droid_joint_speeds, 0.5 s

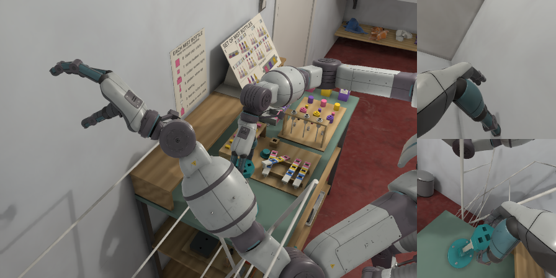R joints 106 11 -75 93 87 -66 -13, 638 261 236, 2 1 -100, -2 100 1, 74, tips 21 9 153, 34 103 154, 9 103 154. L joints 83 56 -10 88 8 -29 33, 865 666 702, 91 37 -18, -20 0 -98, 119, tips 21 14 152, 30 -130 154, 6 -130 154. Torso joints 442. Camera 232 1080 1158, 42 -63 -65, -85 -53 -4

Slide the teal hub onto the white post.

[-0.03, 0.03, -0.01, 0.07, -0.04, 0.04, 0.03, 0.50, 0.000, 0.000, 0.000, 0.000, 0.000, 0.000, 0.000, 0.000, 0.000, -0.01, 0.00, 0.00, 0.01, 0.00, 0.00, 0.00, 0.00, 0.000, 0.000, 0.000, 0.000, 0.000, 0.000, 0.000, 0.000, 0.000, 0.002]
